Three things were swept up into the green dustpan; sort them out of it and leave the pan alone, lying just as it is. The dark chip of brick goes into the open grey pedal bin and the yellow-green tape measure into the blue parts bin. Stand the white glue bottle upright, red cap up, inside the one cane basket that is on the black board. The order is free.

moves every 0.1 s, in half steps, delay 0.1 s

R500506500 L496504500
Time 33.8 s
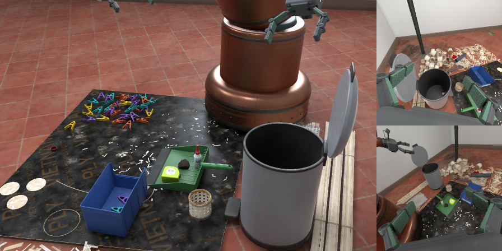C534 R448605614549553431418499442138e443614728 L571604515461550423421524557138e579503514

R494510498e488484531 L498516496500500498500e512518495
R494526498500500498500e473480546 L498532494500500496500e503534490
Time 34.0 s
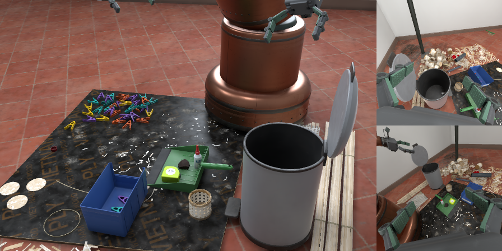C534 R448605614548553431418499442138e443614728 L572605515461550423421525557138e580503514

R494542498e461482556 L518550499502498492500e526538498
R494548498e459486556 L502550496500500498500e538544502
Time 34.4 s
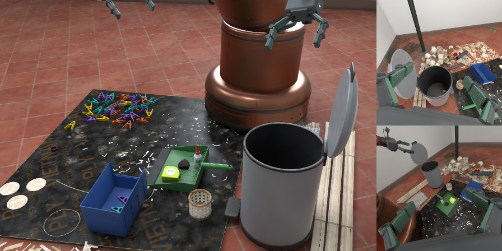C534 R447612614549553431418500442138e436614734 L572611515461551423422525557138e583509514

R496506498 L494512498
hold
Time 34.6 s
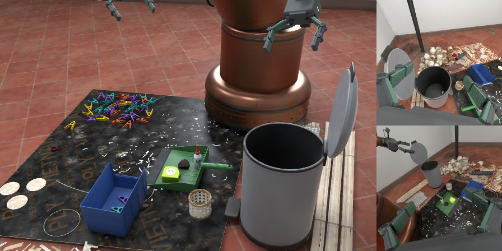C534 R448612614549553431418500442138e434612735 L571612515461550423421525556138e583511513

R494502500500500502500
hold
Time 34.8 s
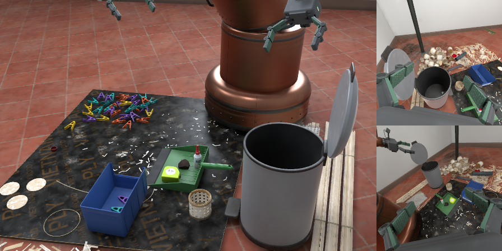C534 R448612614549553431419500442138e434612735 L571612515461550423421525556138e583511513

hold
R496504498 L496506492498502496486
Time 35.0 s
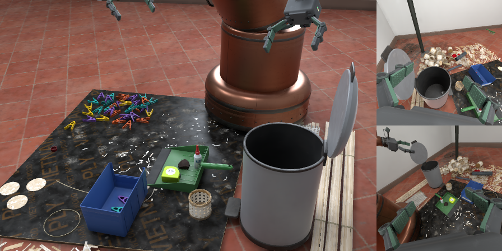C534 R448612614549554431419499442138e434612735 L572612515461550423421525556138e583511513

R496504498 L478508473487516477500
L455510451477530454473
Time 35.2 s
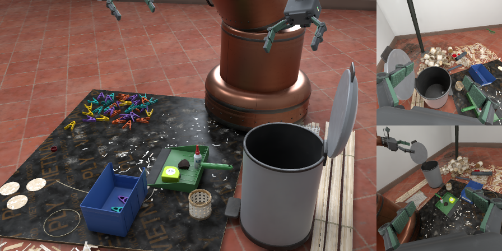C534 R448612614549554431419499442138e434612735 L571612514461550423423528558132e582510514

L438510436466540438500
L430510432462546430472
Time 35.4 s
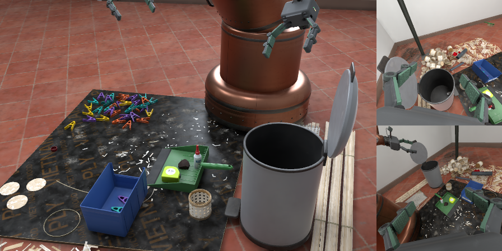C534 R448612614548554431419499442138e434612735 L566612509460550423437546562115e578507514

L430508432460548425500e410468504
L430508432461550423476e360482501
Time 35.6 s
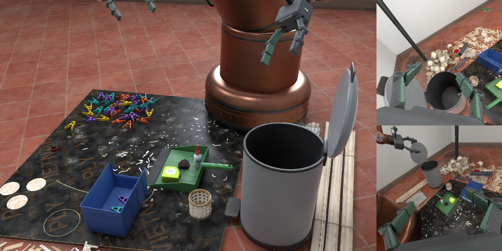C534 R448612614548554431419499442138e434612735 L560612503460550423457564564097e572504514

L430510434459550419500e315498505
L428514437459552419479e315506513
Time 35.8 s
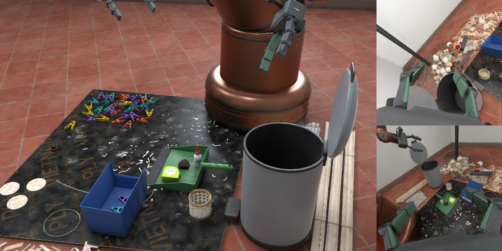C534 R448612614548554431419499442138e434612735 L554612498461550423483579560082e557504514

L428516439459554417500
L432514440461556415476
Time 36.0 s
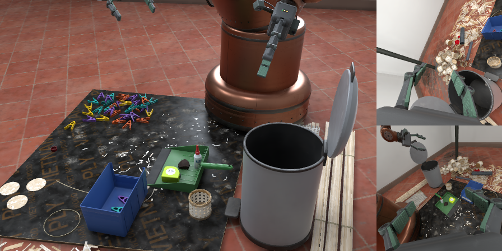C534 R447612614548554431419499442138e434612735 L548613493461550423511586550070e540505516

L435514442461558413500
L433514444461558413478e356518563
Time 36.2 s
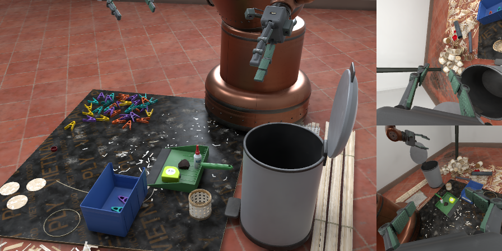C534 R448612614548554431419499442138e434611735 L543614488461552424540584536054e525507520

L435514446461560411500e361524570
L437514448461562411500e371538578
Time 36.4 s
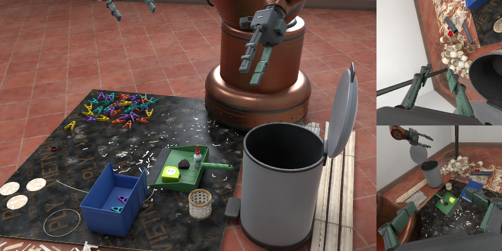C534 R448612614548554431419499442138e434612735 L537615483461553425566573518042e511510526

L439516450461564411500e377546581
L439516454461566411500e389560583
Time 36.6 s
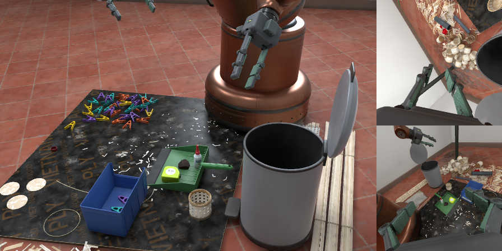C534 R448612614548554431419499442138e434612735 L532616479461555427584554496040e499516534

L442518458461568411500e401570582
L442520462461570411500e415578581
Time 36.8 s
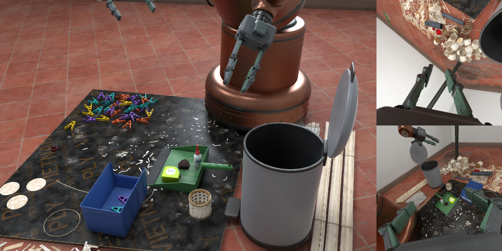C534 R448612614548554431419499442138e434612735 L527617476461558428592530474040e488524542

L446524467463572412500e429586576
L446526471463572414500e441590573
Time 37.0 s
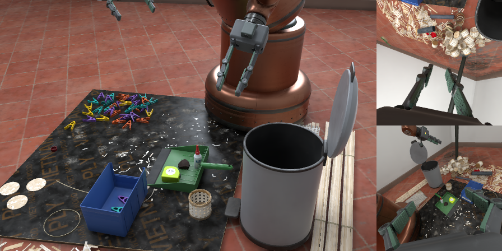C534 R448612614548554431419499442138e434612735 L523619473461560430588502453040e480533550

L447528475465574416500e452594569
L451530479465576416500e464596564
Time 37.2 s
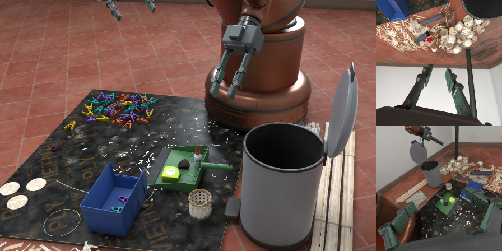C534 R448612614549554431419499442138e434612735 L518621471462563432573475436040e475543557

L455530485465578418500e474596559
L456534491467580418500e483596553
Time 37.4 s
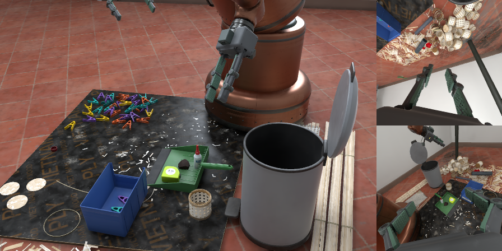C534 R448612614548554431419499442138e434612735 L515623469462566435548453425040e472553563

L458538495467580422500e491596550
L460540500469582424500e501614552
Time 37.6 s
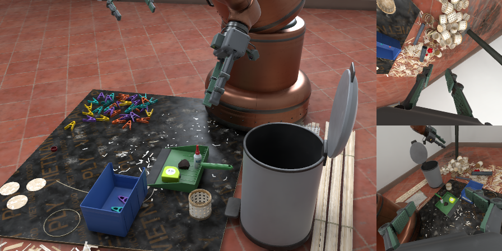C534 R448612614549554431419499442138e434612735 L511626469463569437516439423040e471564568

L466542506468582426500e522654559
L467544512470584426500e546688563
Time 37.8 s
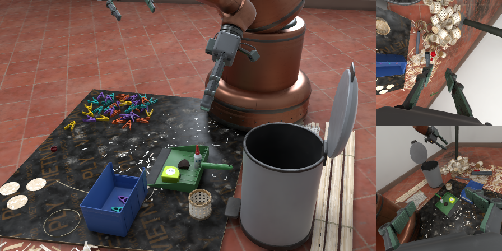C534 R448612614548554431419499442138e434612735 L508628469464572440484432429040e472576574

L469550520472584430500e574702561
L468552528472586432500e599698552
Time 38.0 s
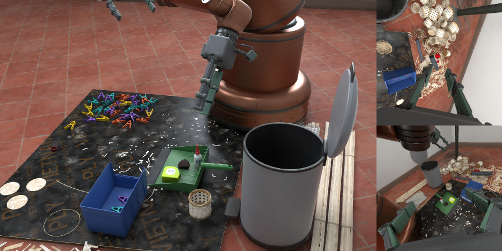C534 R448612614549554431419499442138e434612735 L506632471466575443452434442040e478595580

L472556536474586436500e622686544
L475560543476588438500e640672535
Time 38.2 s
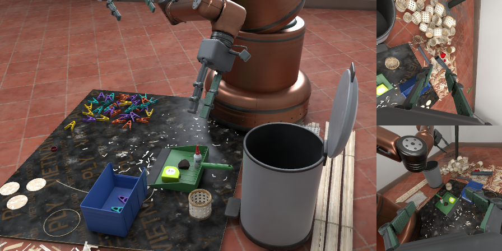C534 R448612614548554431419499442138e434612735 L503636474467577446428443462040e487612585

L481562549477588443500e659656526
L485564555479586447500e671638518
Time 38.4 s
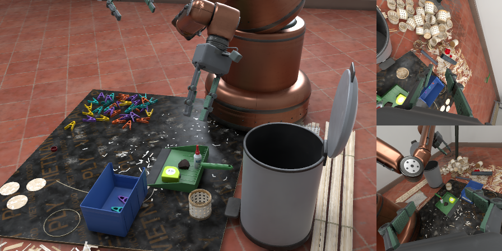C534 R448612614548554431419499442138e434612735 L502641478468580449411456486040e500626589

L488564559481584451500e692626508
L490564564481582453500e715610493
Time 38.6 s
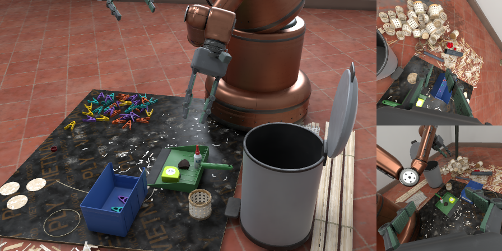C534 R448612615549554431419499442138e434612735 L500646483469582452405471511040e515637590

L494566568483580457500e736592478
L495572576484580459500e746566467
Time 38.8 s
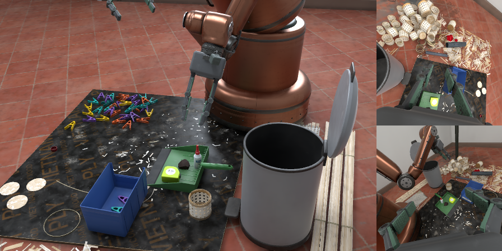C534 R448612614549554431419499442138e434612735 L500651488471584454407486534040e534645590

L499576584490574463500e726538470
L500578590494564470500e696516480
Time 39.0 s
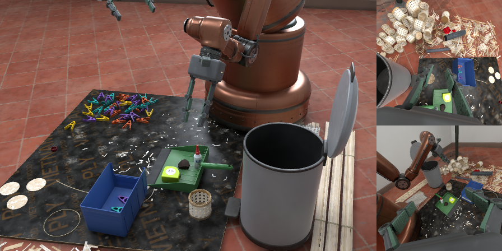C534 R448612614549554431419499442138e434612735 L500657495472586457416499554040e553649587

L502578592501544480500e665502492
L502578592507524490500e648494499
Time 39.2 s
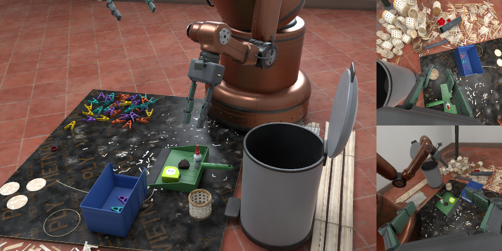C534 R448612615549554431419499442138e434612735 L500664503473588461426507566040e567650586

L504578592510510497500e638486496
L504576592512502499500e633480492
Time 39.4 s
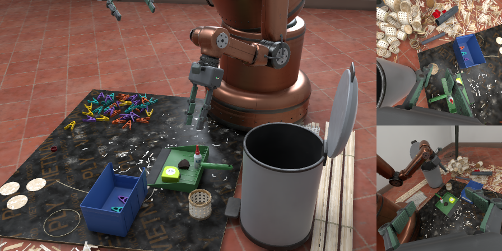C534 R448612614549554431419499442138e434612735 L500670511473589464428507569040e577649585

L506578593512502499500e627472486
L508578593512500499500e619468481
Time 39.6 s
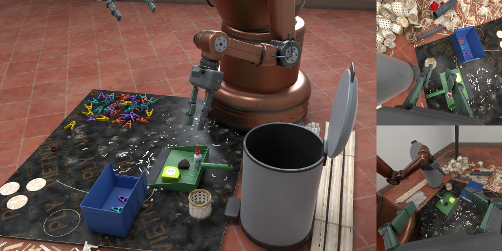C534 R448612614549554431419499442138e434612735 L501677520474591466429505570040e586648584

L510578593512502499500e600472502
L510578593512500499500
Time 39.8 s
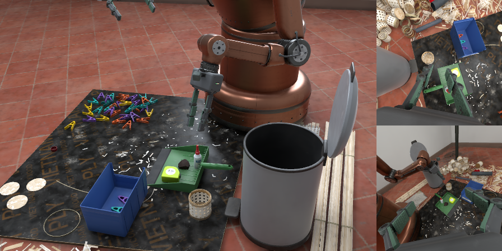C534 R448612614549554431419499442138e434612735 L502683528475592469429504570040e593646582

L509576589510502499500
L509574585508502498500
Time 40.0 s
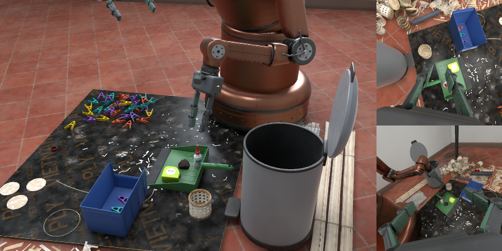C534 R448612614549554431419499442138e434612735 L503689535475593472429502570040e596645585

L509574579506502498500
L509572577506500498500e544488569
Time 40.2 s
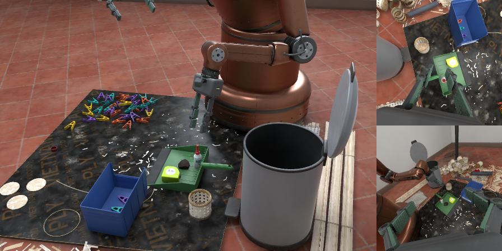C534 R448612614549554431419499442138e434612735 L504695542475593474429501571040e598645590

L508570571e540488567
L508568567e538486564
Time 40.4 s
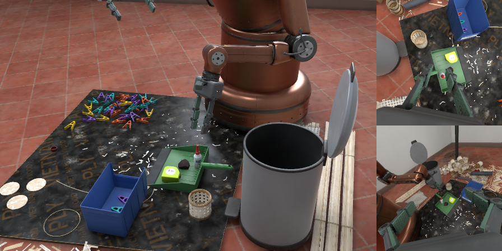C534 R448612614549554431419499442138e434612735 L504701549476594475429501571040e599645594

L506566559e537484556
L505562550e535484550
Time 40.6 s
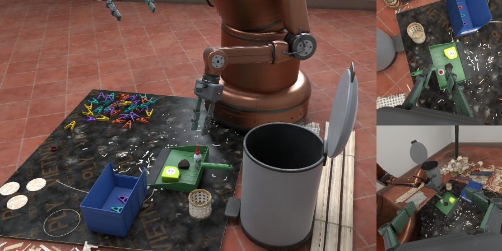C534 R448612614549554431419499442138e434612735 L505706554476594475429500571040e600645598

L503558542e531486542
L502554532e528486536
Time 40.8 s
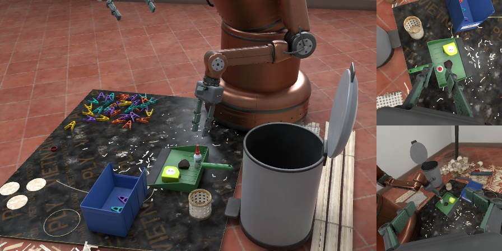C534 R448612614548554431419499442138e434612735 L505711558476594475429500571040e600644601

L501552524e524488528
L497546516e523490521
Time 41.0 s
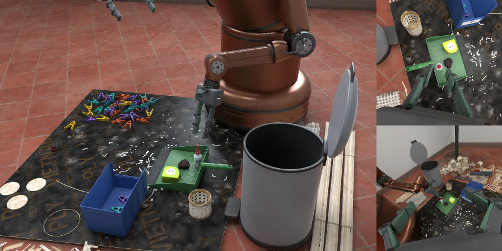C534 R448612614548554431419499442138e434612735 L505715560476594475429500571040e600644603

L498536508e523490517
Le523490513
